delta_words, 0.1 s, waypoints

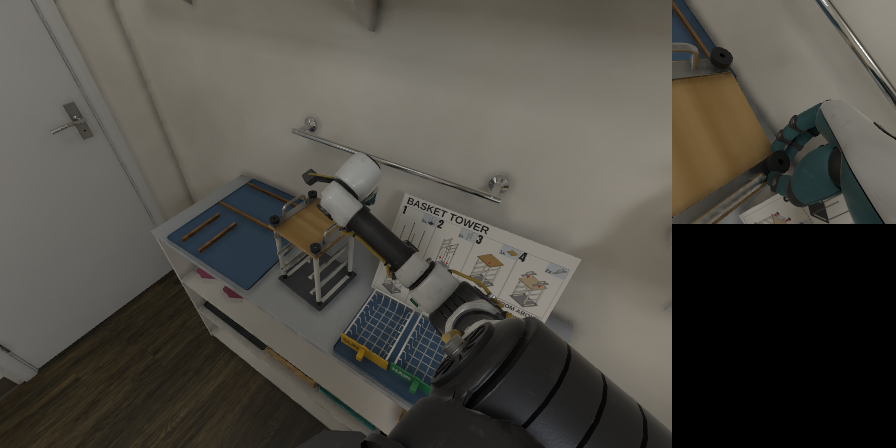R 43 531 600, -1 100 1, 14 -1 99, 18, tips 14 30 124, 24 63 126, 6 62 125, -10 41 57, -22 41 52. Base. Head -43 43. Camera 786, 0 68 73, 100 0 0

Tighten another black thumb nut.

R left 1 cw 1 close 14t500500500i500501500m500501500r500499500l501500500 B500500500 E501499
